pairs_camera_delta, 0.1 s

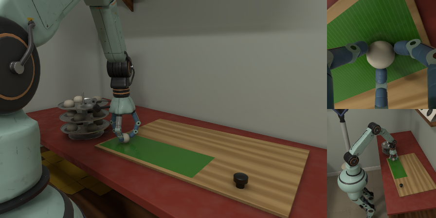R -147 98 888, 1 97 26, 13 -26 96, 40, tips 0 -29 145, 25 14 146, -24 13 145. Base. Camera 362, -1 -97 -26

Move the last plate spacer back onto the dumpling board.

position x=+0 y=-10 z=-2 grip=+2 thumb thumb_x=+0 thumb_y=+0 thumb_z=+1 index index_x=-1 index_y=+0 index_z=+1 middle middle_x=+0 middle_y=+0 middle_z=+1 | base forward=+0 left=+0 turn_left=+0.0
